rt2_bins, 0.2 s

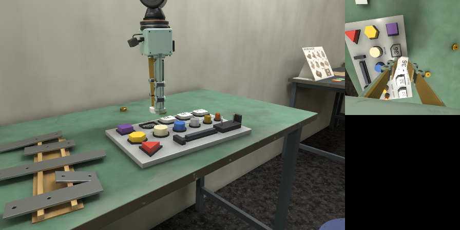R 734 -593 939, -2 0 -100, -32 -95 1, 37. Base. Camera 1178 78 1153, -58 -76 -31, -80 61 0

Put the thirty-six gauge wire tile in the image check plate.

0 151 139 125 129 127 161 219 128 128 128
